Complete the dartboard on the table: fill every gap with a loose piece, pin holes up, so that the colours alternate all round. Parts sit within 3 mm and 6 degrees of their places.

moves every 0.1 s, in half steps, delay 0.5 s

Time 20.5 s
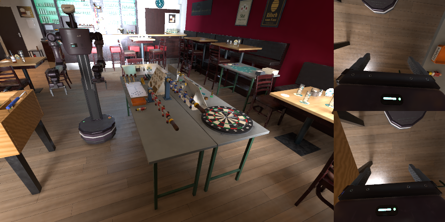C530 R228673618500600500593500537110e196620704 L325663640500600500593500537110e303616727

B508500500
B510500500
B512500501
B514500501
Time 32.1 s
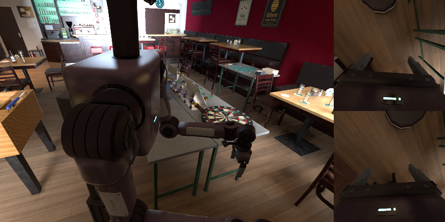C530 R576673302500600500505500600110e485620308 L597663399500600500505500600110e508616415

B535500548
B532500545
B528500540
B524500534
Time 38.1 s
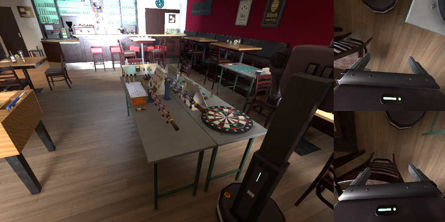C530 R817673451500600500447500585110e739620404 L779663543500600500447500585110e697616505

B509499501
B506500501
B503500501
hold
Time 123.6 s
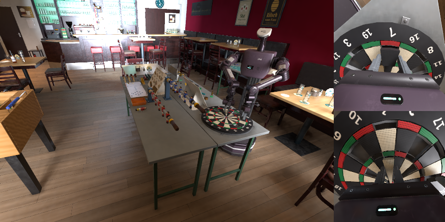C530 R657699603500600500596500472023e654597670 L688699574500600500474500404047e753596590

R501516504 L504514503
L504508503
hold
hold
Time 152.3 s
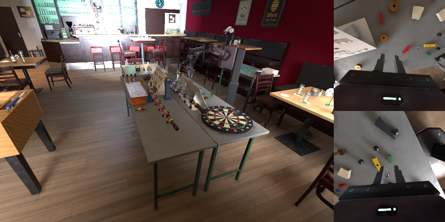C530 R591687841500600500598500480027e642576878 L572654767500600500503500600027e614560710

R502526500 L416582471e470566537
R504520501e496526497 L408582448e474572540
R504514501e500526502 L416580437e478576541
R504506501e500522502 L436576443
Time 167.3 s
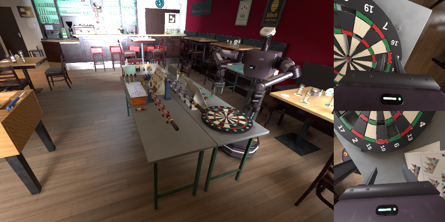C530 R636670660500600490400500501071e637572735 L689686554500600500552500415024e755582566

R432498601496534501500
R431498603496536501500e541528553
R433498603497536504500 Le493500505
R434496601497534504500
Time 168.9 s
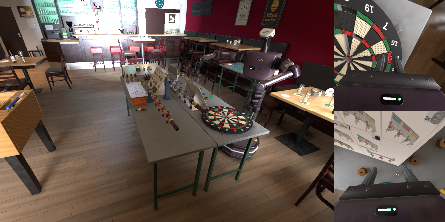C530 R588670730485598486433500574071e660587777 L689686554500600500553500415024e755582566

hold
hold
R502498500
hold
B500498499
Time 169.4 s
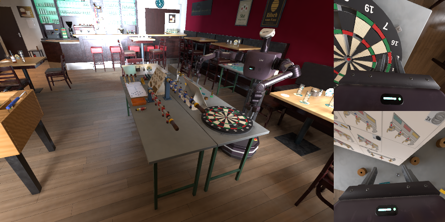C530 R588670729485598487433500574071e660587777 L689686554500600499553500415024e755582566

B499494497
L502498500 B498488493
B497482489
B496475486
B494469483
B493464480
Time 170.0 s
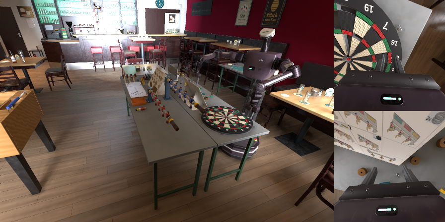C530 R588669731485598487433500574071e660587779 L688687555500600500552500415024e754582567

B493460477
B492455474
B491452472
B490448470
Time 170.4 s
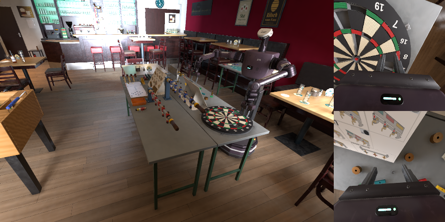C530 R585670747485598487436500577071e658587792 L678687567500600500549500413024e744582577

B489445468
B489443467
B489441466
B489440466
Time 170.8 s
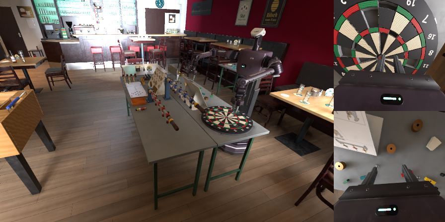C530 R580670778484598489442500582071e657587817 L659687591500600500542500409024e725582596

B488440466
B488441466
B489442466
B490444467
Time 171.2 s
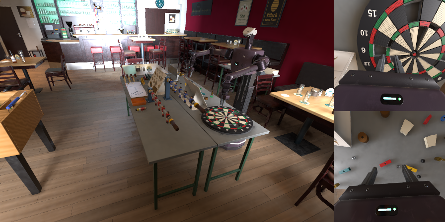C530 R578670813483598490450500587071e659587849 L640686620500600500534500406024e704582622

B490446469
B490450471
B491453473
B492457475
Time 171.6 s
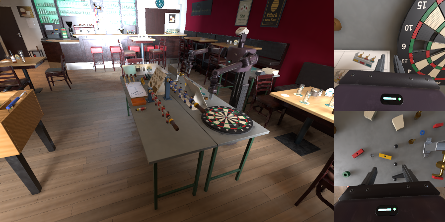C530 R579670856482598492459500591071e663587883 L620686657500600500523500403024e685582652

B493461478
B494466481
B495472484
B496478487
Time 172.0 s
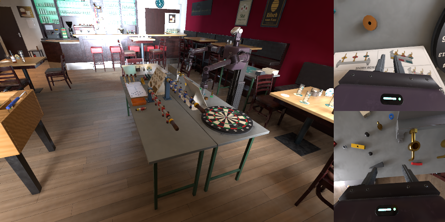C530 R584670893481598493468500595071e670587911 L607686691500600500514500401024e671582679

B497484491
B499490495
hold
hold
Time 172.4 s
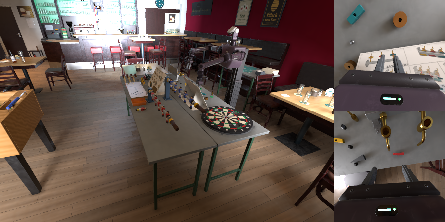C530 R590670919481598495474500597071e676587930 L599686716500600499508500400024e663582699

hold
hold
hold
hold
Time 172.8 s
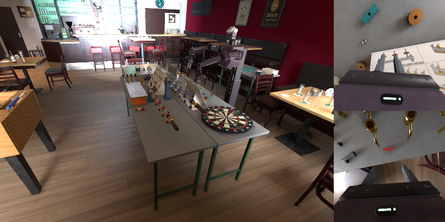C530 R592670928481598495477500597071e678587936 L597686726500600500505500400024e660582705

hold
hold
hold
hold
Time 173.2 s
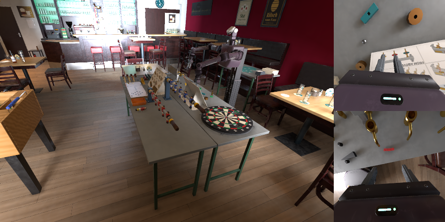C530 R592670927481598495476500597071e678587935 L597687725500600500505500400024e660582704

R483520493
R460546488
R438568482
R429578478500502500500
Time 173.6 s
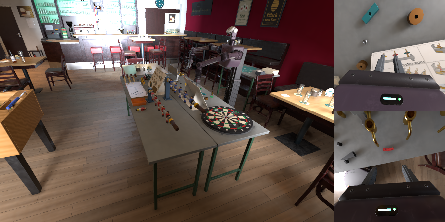C530 R592670928481598495477500597071e678587935 L596686725500600500505500400024e660582705

R452572483
R483556493
R500536498
R506520499
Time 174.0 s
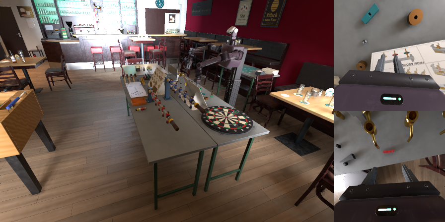C530 R586677926481598495477500597071e667584932 L597686725499600500505500400024e660582705

hold
R500500498
hold
hold
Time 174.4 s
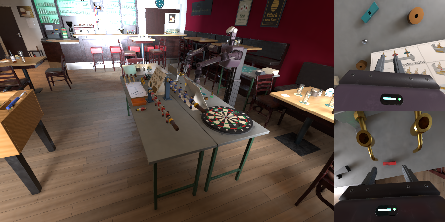C530 R577692924482598495477500597071e656587926 L596687725500600500505500400024e660582704

R503522496502502500500
R503548496
R502562498
R502560500
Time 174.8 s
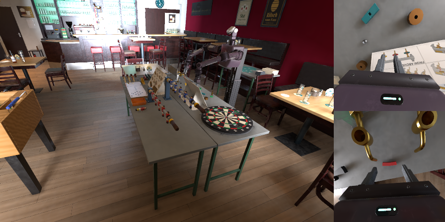C530 R577694924481598495477500597071e656587926 L597686725500600500505500400024e660582705

R502544498
R502524498500502502500
R504508499
R504500499
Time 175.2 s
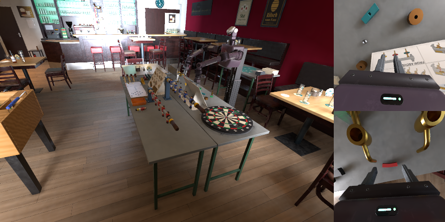C530 R577701923481598496478500598071e652590923 L597686725500600500505500400024e660582704

hold
hold
R502498498500500500460
R502498498500500500460
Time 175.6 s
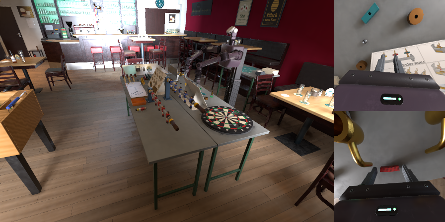C530 R577710923481598496479500598071e650594921 L596686725500600500505500400024e660582704

R502496498500500500460
hold
hold
R504498499500500500460
R502498498500500500490
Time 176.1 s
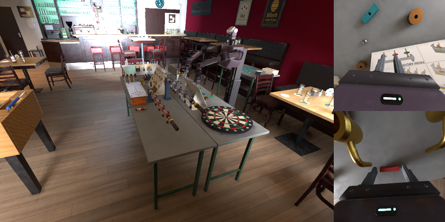C530 R577710923480598496479500598071e650594921 L596686725500600500505500400024e660582704

R502498498500500500490
R502498498500500500490
hold
hold
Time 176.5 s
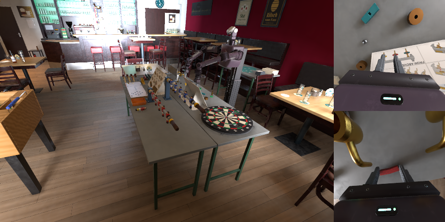C530 R577710923481598496479500598056e650594921 L597686725500600500505500400024e660582704

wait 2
R502476498 L517478485500494500503
R502452498 L537454468500488500500
R502422498 L562426445500482500500
R507406495502498500500 L580408426500476500500
R514410480500492500500 L587410419502472500500e593462439
R524430462500486500500 L587426419502470498500
R537462434500474500500 L585456421500470498500
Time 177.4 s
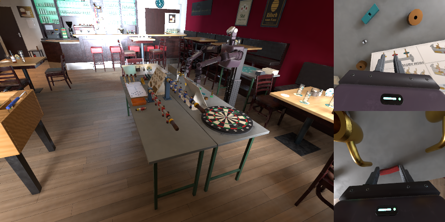C530 R576706923481598496479500598056e652592923 L600682722500600499510499400024e664579700

R550488410500464498500 L585484421500470498500
R556498401500460498500 L585498419500472498500
R556498403500462500500 L582500422500474500500
R545500423498470500500 L566500442500478500500
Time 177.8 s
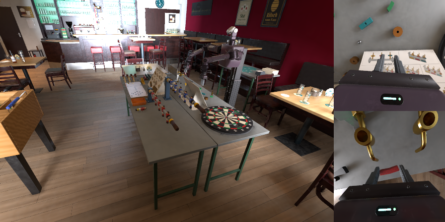C530 R579688919480598495473500596056e660586928 L617663705499600500530501404027e686572686

R530500451498480500500 L544498462500484498500
R512500478 L520498481
hold
L500500502498500500500
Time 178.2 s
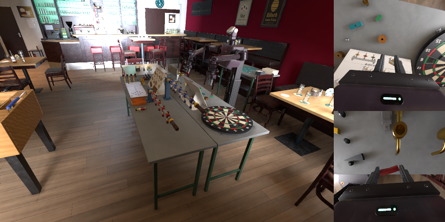C530 R589686901483598491450499587056e665586931 L633661690500600500547501412027e707577678

R502500500500500500500
R504498501 L504498501
hold
hold
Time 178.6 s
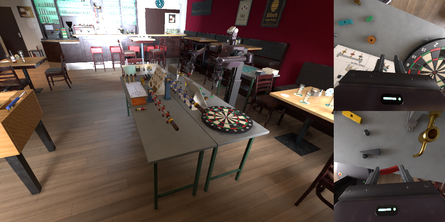C530 R594686892484598488440500580056e665586931 L641661683500600501556501417027e713579677

hold
hold
hold
hold
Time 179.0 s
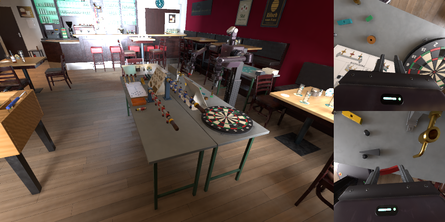C530 R594686892484598488440500580056e665586931 L641661683500600500556500417027e713579678

B501498497
B505492488
R500500502 B511484476
B517475464
B522468453
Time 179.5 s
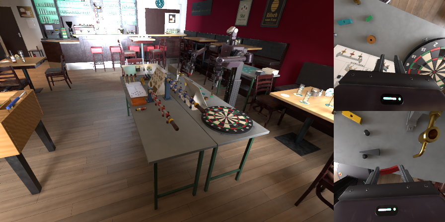C530 R594686892484598488440500580056e665586931 L641661683500600500556500417027e713579677

B526461443
B529455435
B530451430
B531449427
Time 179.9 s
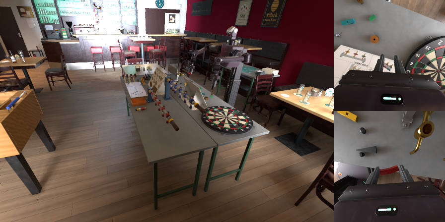C530 R595685902483598490444499583056e668586940 L632662690500600501551501414027e698579684

B532448425
B532449425
B531451428
B529455434
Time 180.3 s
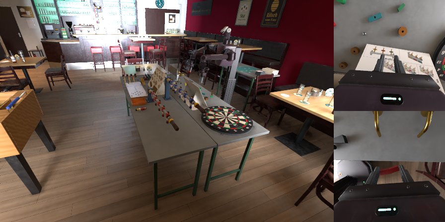C530 R600686946482598493463500593056e679586966 L591662732500600500532500405027e659579708

B526459441
B522466450
B518473460
B513481471
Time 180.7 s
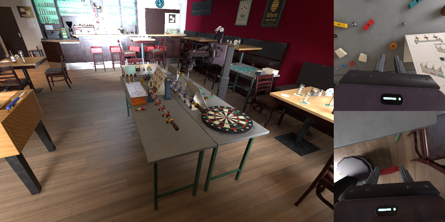C530 R616687991481598497485500599056e698586992 L559661785500600500510500400027e620579746

B507489483
hold
hold
hold
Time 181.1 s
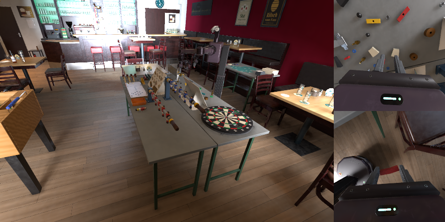C530 R633687999480598500499500600056e715586999 L546661822500600500495500400027e599579777

hold
hold
hold
hold
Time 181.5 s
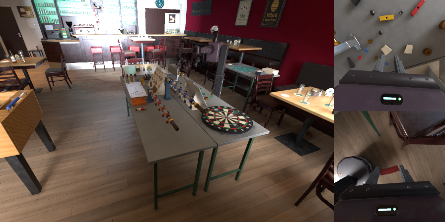C530 R638686999480598501504500600056e718586999 L543661833500600500491500400027e596579783

hold
hold
hold
R481498494500498500500 L481516492
